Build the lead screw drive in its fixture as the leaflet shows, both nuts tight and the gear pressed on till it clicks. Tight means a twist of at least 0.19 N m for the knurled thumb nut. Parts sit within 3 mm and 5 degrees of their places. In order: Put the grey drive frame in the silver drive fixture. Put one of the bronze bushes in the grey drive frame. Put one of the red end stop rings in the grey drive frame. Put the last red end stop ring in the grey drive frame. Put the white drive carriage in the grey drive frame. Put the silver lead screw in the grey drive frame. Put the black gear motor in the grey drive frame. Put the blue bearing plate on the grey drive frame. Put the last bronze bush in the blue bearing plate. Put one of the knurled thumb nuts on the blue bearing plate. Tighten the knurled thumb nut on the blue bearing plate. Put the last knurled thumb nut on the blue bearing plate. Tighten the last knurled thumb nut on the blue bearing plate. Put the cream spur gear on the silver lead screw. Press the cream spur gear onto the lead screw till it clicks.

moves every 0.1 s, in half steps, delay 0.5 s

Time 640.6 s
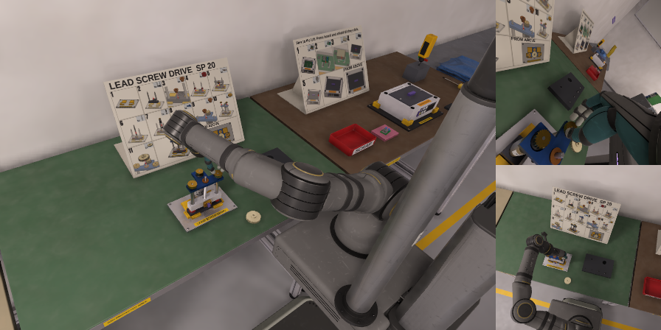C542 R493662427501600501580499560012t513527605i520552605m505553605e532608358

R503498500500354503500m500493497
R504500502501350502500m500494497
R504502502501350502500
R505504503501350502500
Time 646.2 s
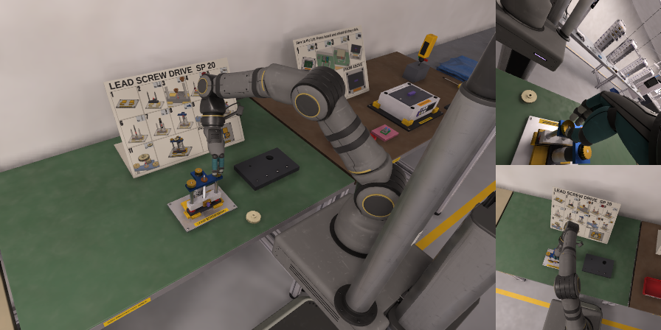C542 R493661427499600500527500404012t513527605i520551605m505553606e541590407

R500518503502550499500m500502501e507492499
R500518503502572499500i500502500m500502502
R500516503500586500500t500501500m500503503
R498516504500590500500t501502499i501504501
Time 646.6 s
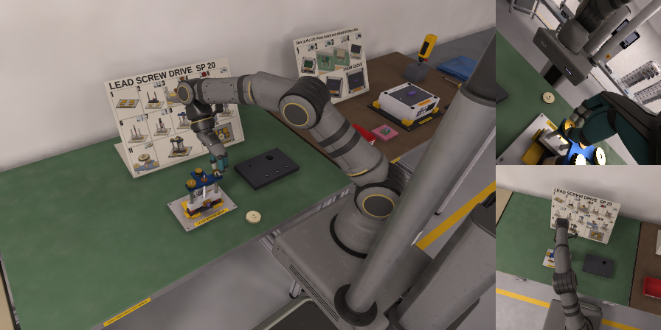C542 R492662427500600499559500419011t513527605i520551605m505550604e538593407

R498516504500592500500i501502501
R497516505500594500500t504502500i500500501m500503504
R497516505502594499500i500499500
R496516508500582497500t505501500m499503504
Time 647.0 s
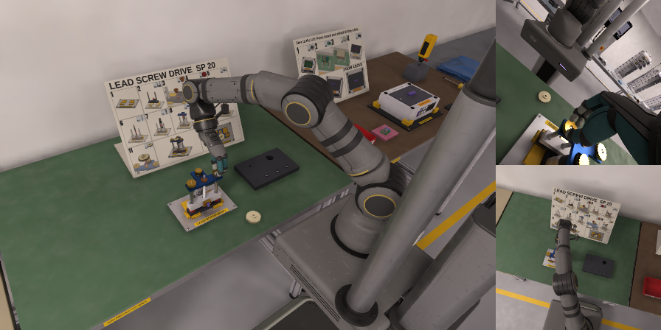C542 R493663427500600500537500407012t511526605i520550605m505550603e540590407

R496518508500556497500t506501500
hold
Rt504498501m499498500
Rm500497499
